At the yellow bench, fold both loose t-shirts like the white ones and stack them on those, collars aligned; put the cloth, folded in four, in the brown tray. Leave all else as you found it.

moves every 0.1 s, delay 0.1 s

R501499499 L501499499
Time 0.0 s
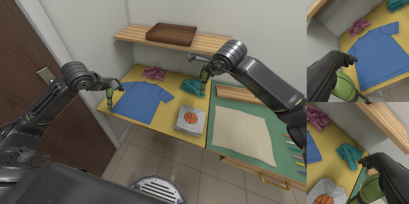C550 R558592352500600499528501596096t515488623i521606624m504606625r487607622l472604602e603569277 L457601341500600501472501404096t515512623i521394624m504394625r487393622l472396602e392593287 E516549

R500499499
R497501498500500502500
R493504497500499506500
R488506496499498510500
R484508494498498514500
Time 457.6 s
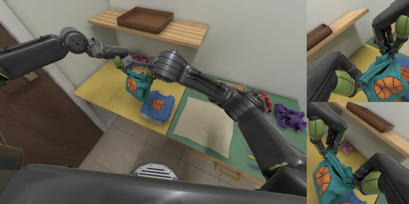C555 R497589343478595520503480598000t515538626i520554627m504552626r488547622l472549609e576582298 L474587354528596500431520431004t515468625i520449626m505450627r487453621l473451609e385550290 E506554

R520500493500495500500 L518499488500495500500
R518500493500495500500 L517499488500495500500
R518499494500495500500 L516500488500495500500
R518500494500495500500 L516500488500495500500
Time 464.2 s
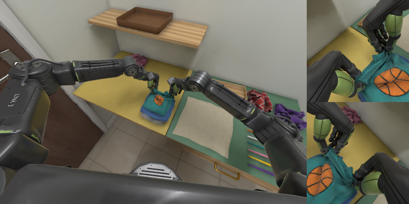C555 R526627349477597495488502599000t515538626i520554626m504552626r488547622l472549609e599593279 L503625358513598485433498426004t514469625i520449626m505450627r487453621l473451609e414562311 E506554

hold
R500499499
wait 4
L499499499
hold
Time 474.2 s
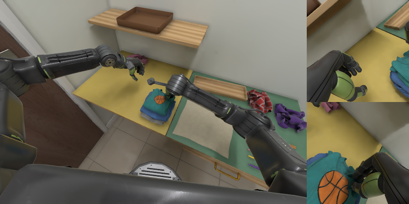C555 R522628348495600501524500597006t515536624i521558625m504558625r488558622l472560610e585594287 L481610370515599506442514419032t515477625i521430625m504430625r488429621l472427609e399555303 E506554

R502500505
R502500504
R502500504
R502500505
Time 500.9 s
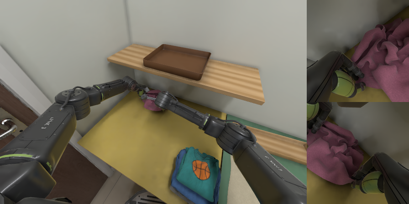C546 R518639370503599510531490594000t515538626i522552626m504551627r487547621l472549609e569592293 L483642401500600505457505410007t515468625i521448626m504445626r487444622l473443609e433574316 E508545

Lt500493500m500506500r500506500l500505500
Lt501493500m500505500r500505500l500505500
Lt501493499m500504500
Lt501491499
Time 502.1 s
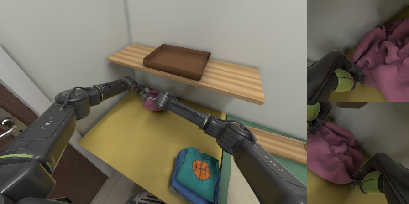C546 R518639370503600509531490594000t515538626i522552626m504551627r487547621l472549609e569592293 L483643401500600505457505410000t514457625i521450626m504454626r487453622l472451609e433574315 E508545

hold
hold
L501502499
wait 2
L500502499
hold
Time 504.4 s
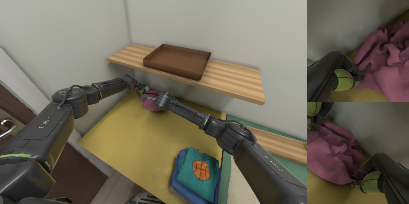C546 R518639370503599509531490594000t515538626i522552626m504551627r487547621l472549609e569592292 L483639401500600505457505410000t514455625i522449626m504454625r487453622l472451609e432572315 E508545

hold
Lt501501500i499500500m500496500r500497500l500496500
hold
hold
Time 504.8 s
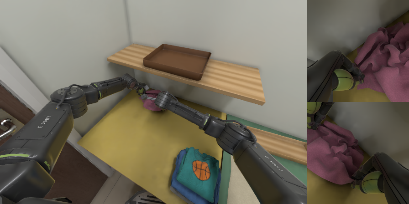C546 R518639370503600509531490594000t515538626i522552626m504551627r487547621l472549609e569592292 L482639401500600505457505410000t515456625i521448626m504452625r487451622l472449609e431571315 E508545

Li500502499
Lt500499499
hold
hold
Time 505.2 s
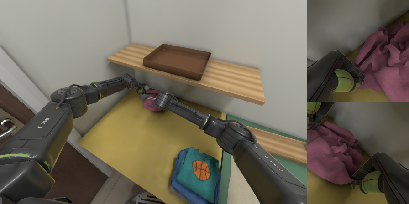C546 R518639370503600509531490594000t515538626i522552626m504551627r487547621l472549609e569592292 L482639401500600505457505410000t514459625i521450625m504450625r487450622l472447609e431571315 E508545

hold
Lt501496499
hold
hold
Lt501497499
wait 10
Li501498501
hold
hold
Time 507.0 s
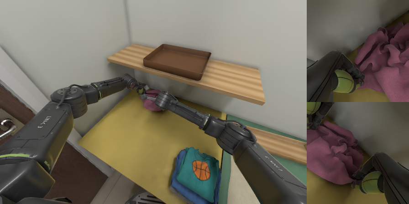C546 R518639370503600509531490594000t515538626i522552626m504551627r487547621l472549609e569592292 L482639401500600505457505410000t513460625i522450626m504450625r487450622l472447609e431571315 E508545

Lt501497499
Lt501497499
Li499501499
Lt501497499
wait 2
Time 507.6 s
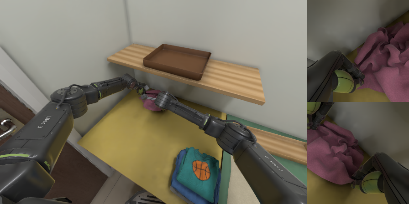C546 R518639370503600509531490594000t515538626i522552626m504551627r487547621l472549609e569592292 L482639401500600505457505410000t514459624i521450625m504450625r487450622l472447609e431571315 E508545

Lt501496499
hold
Li501499500
hold
Lt501497499i501498500
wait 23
L500500498501502499500t501498499i501495501r500499500
L499502498501504499500t501501500i501492502m500497500r500497500l500497500
L498503498501505499500t501505500i501490502m500493501r500493500l500494500
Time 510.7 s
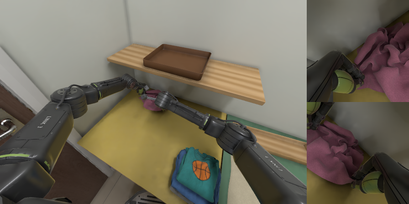C546 R518639370503600509531490594000t515538626i522552626m504551627r487547621l472549609e569592292 L482639401501600506456506410000t513459624i522451625m504450625r487449622l472447609e431572315 E508545

L499502498501505498500t500508500i500491501m500491500r500493499l500494500
L499502498501504498500t500506500i500492500r500493500l500494500
L499502498501504499500i499495499r500496500
L499502498t501501500i500495499
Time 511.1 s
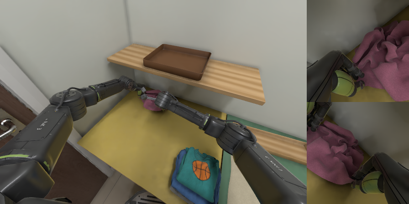C546 R518639370503600509531490594000t515538626i522552626m504551627r487547621l472549609e569592292 L482641401504600507450508414008t514466624i522444627m504442625r487442621l472441609e429574314 E508545

L500502498501501500500t501500500i500498499
L501502498
L501502498t500499500i499501499
Li499500500
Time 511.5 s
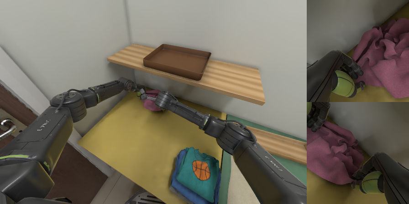C546 R518639370503600509531490594000t515538626i522552626m504551627r487547621l472549609e569592292 L481642401504600508448509415011t515466624i522440626m504440625r487440622l472439609e429576314 E508545

Lt501499500
hold
hold
Lt501513500i500488500m500488500r500488500l500488500
L500501497t501521500i500484500l500486501
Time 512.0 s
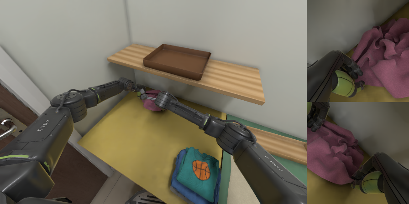C546 R518639370503600509531490594000t515538626i522552626m504551627r487547621l472549609e569592292 L481642401504600508448509415010t515466624i521440626m504440625r487440622l472438609e429576314 E508545

Lt501522500m500487500l501488500
L499501496t501519500m500493500r500493500l501493500
L499501495t500514499
hold
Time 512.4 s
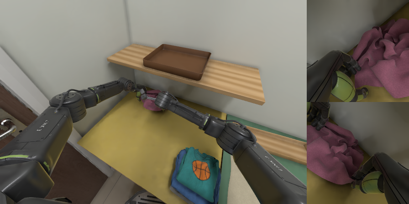C546 R518639370503600509531490594000t515538626i522552626m504551627r487547621l472549609e569592292 L481642400505600508448509415045t516485624i521425626m504426625r487426622l473424610e429576314 E508545

L498501496t499506500
Lt499502501
L499501496t499500501
Lt499498501
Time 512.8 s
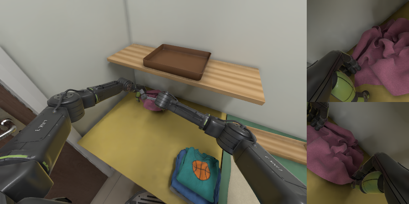C546 R518639370503600509531490594000t515538626i522552626m504551627r487547621l472549609e569592292 L481642400504600508448509415050t516489624i521424626m504425625r487424622l473423610e427575314 E508545

L499501496t499498501
L499501496500500500500t499497501
Lt499497501
Lt499497500
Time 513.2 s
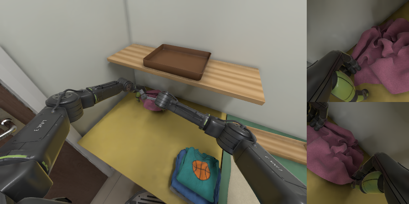C546 R518639370503599509531490594000t515538626i522552626m504551627r487547621l472549609e569592292 L480642399505600507448509415046t515486625i521424626m504425625r487424622l473423610e426575313 E508545

Lt499497500
Lt499496500
Lt500493500i500505500m500504500r500504500l500503500
L501500500499500501500
L503498501498500502500t500497500i500501500m500501500l500504500
L505496501498500502500t500493499i500503500m500502500r500504500l500505500
L505494501498500501500t500497500i500501500m500501500r500501500l500501500
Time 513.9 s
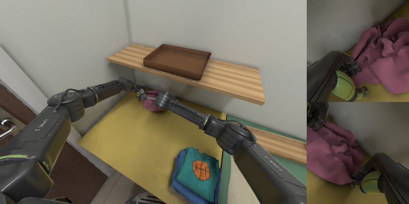C546 R518639370503600509531490594000t515538626i522552626m504551627r487547621l472549609e569592292 L481642399503600505448506415036t515480625i521429626m504428625r487428622l473426610e428575314 E508545

L504495502498500501500
L504497501497500502500
L504499502497500502500r500499500
L505499502498500502500
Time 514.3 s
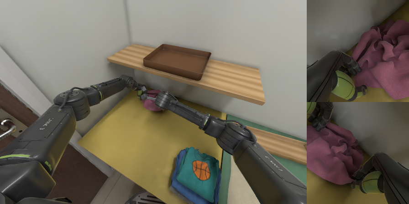C546 R518639370503599509531490594000t515538626i522552626m504551627r487547621l472549609e569592292 L482641400501600501448501415032t515477625i521430626m504429625r487429622l473427610e433574315 E508545

L503501500499500501500
L501501499
L500502498
L501501498
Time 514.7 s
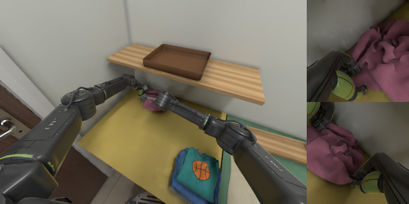C546 R518639370503600509531490594000t515538626i522552626m504551627r487547621l472549609e569592292 L483642401500600499448499415033t515477625i521430626m504429625r487429622l473427610e437575315 E508545

L501502498
L500502498
hold
L500502497i500499500
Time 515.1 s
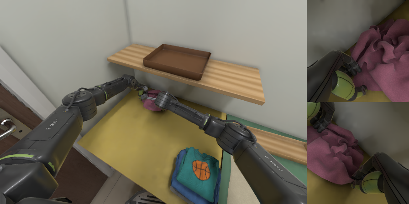C546 R518639370503599510531490594000t515538626i522552626m504551627r487547621l472549609e569592292 L483643401500600500448500415032t515477625i521430625m504430625r487429622l473427610e438576316 E508545

hold
Li501498500
Lt500493499i501504500m500504500r500505500l500504500
Li500504500
Lm500505500r500505500l500504500
L500502497500500500500t500496500i500504500m500505500r500505500l500505500
